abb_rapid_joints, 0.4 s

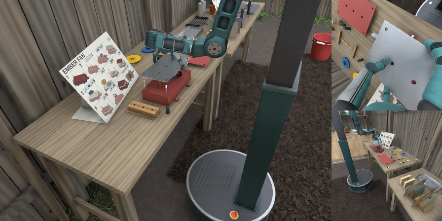R joints -12 6 93 -70 -105 -94, 404 -103 969, 0 -48 -88, 1 88 -48, 106, tips 0 1 153, 80 46 143, -78 45 144. Torso joints 835. Base. Camera -106 886 1543, 39 -66 -64, -89 -46 -6
MoveAbsJ [-12.1,5.6,93.1,-69.9,-104.8,-93.7], vmax, fine, tool0;
g_MoveTo 106.0;
Set_thumb [0.0,1.5,153.1];
Set_index [79.8,46.1,143.2];
Set_middle [-78.2,45.1,143.5];
Set_torso [835.0];
Set_base [0.0,0.0,0.0];

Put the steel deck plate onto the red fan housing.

MoveAbsJ [-12.7,5.5,91.7,-69.7,-104.8,-91.7], vmax, fine, tool0;
g_MoveTo 90.8;
Set_thumb [0.0,1.2,152.6];
Set_index [6.3,3.6,97.6];
Set_middle [-6.7,3.6,97.9];
